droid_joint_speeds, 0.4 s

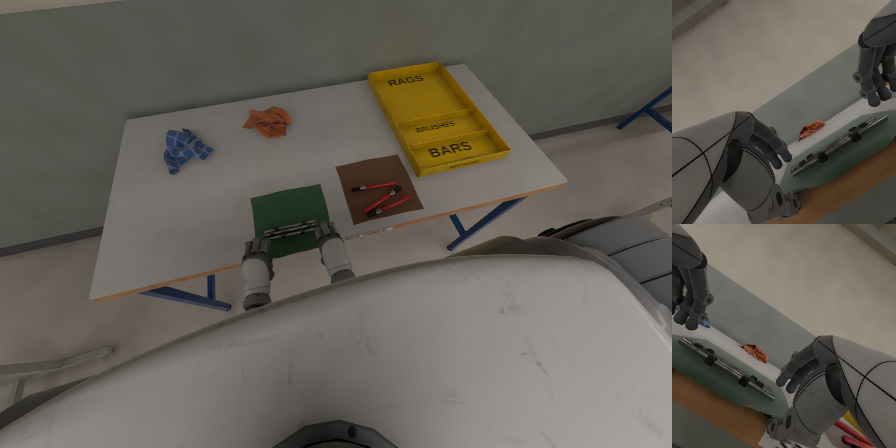R joints -12 24 -65 107 -87 -63 101, 372 -60 824, 71 2 -70, 70 -5 71, 40, tips 14 23 134, 25 78 135, 6 79 135, -12 79 131. L joints -31 17 -33 110 -108 -21 114, 380 107 824, 70 -12 -70, -70 5 -71, 40, tips 14 -23 134, 25 -79 135, 7 -79 136, -11 -79 131. Torso joints 785. Base. Camera 109 -19 1462, 42 -14 -90, -31 -95 0

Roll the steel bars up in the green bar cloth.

[-0.05, -0.04, 0.04, 0.12, 0.30, 0.05, -0.28, 0.72, 0.004, 0.016, 0.000, -0.001, -0.011, -0.001, -0.001, -0.011, -0.001, 0.000, -0.013, 0.000, -0.25, -0.49, 0.28, 0.08, 0.54, 0.55, -0.89, 0.71, 0.003, -0.011, 0.000, -0.002, 0.009, -0.002, 0.000, 0.015, 0.000, 0.000, 0.010, 0.000, 0.002, 0.000, 0.000, 0.000]
